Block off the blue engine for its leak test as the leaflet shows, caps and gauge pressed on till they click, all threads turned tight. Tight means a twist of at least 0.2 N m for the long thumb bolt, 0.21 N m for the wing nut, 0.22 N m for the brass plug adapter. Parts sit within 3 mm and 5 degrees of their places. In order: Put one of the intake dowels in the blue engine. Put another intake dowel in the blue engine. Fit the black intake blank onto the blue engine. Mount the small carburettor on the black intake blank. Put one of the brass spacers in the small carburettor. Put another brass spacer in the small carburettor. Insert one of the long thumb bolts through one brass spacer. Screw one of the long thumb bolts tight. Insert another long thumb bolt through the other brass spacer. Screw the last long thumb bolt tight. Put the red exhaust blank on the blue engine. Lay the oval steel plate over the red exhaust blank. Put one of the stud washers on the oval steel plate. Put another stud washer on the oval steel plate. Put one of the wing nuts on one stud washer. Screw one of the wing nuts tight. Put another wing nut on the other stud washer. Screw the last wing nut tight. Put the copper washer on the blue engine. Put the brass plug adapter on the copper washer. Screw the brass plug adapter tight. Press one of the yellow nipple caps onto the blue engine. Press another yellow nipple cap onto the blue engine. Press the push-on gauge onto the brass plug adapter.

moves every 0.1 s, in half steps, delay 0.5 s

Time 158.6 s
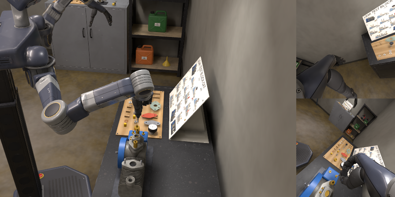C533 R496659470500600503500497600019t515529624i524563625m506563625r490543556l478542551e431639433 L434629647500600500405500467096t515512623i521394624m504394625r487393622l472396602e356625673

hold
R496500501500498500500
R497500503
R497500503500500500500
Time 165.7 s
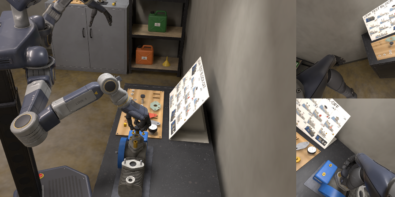C533 R496674466498600501600502502026t514526624i524566625m506567625r490543556l478542551e407648426 L434630647500600500405500467096t515512623i521394624m504394625r487393622l472396602e357626673

R495494458r500500502l500500502
R523498473l501500502
R537498502r500500502
R537500529r500500502l501500502e544484505
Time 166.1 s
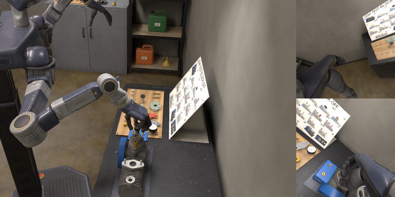C533 R495674465499600501600501502032t515523624i524570625m506570625r490541562l478540556e407648426 L434630647500600500405500467096t515512623i521394624m504394625r487393622l472396602e357626673

R521500551
R503498563l500500501
R484498567t505501500
R471496564t514503501
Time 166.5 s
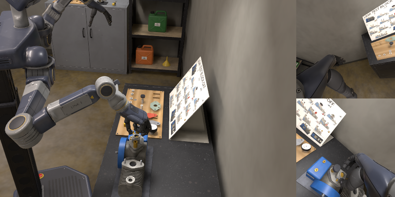C533 R497673458500600500600500501033t515523624i523571625m506570625r490540564l479539558e404649426 L433629647500600500406500467096t515512623i521394624m504394625r487393622l472396602e357626673

R464496541t516510500e489498496
R460498506t504504500e465500491
R463500469t499501500
R472500445t497499500
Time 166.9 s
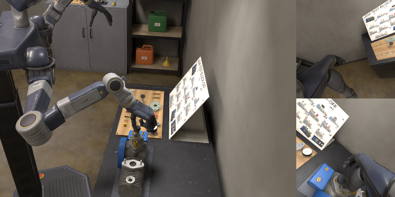C533 R501674467499600499600501501038t501517623i523571625m507570625r490540566l479539560e411647427 L434629646500600500405500467096t515512623i521394624m504394625r487393622l472396602e357626673

R488500435
R504502425
R519502439m498488498
R531500463500502500500i498491499m499496499e518492500
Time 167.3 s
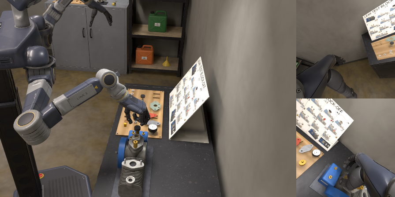C533 R494673474500600499600500502031t518524624i523571625m507570625r490540566l479539560e410646426 L434630648500600500406500467096t515512623i521394624m504394625r487393622l472396602e357626673

R537500500i500497500m499500500
R535500531i500499500m500501500
R522498555i500501500
R506498564i500501500
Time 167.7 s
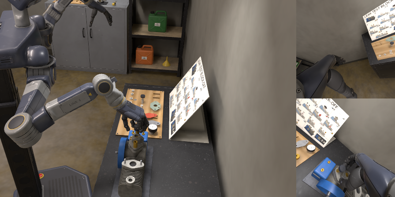C533 R493673461500600500600500502035t515523624i524575626m507571625r490540566l479539560e402649426 L434630648500600500406500467096t515512623i521394624m504394625r487393622l472396602e356626673

R486498567m500501500e521490504
R471498564t515507501
R465498538t515512500
R460500505t503504500
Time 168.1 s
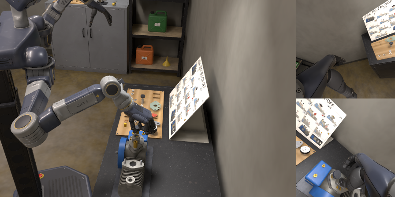C533 R501673462500600500600500501032t514523624i523569625m506570625r490540566l479539560e408648426 L434629647500600500405500467096t515512623i521394624m504394625r487393622l472396602e357626673

R463498469t499500500
R472498445t497499500
R488500435e458506495
R505502427m498492499
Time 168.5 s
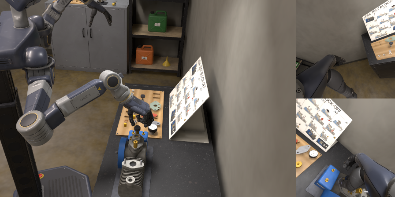C533 R497673474500600500600500502033t515522625i523570625m506571625r490540566l479539560e412646427 L434629647500600500406500467096t515512623i521394624m504394625r487393622l472396602e357626673

R520502440m499488498
R531500463i498491499m500496499
R537500500i500497500m501500500
R535500531m500502500
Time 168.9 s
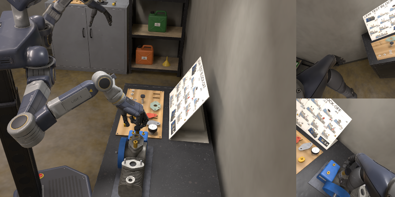C533 R492673468501600500600499502037t516524624i524570625m508580627r490540566l479539560e404649426 L434630647500600500406500467096t515512623i521394624m504394625r487393622l472396602e356626673

R522498555i500501500e544486507
R506498564e534484505
R486498567
R471498564t515506501
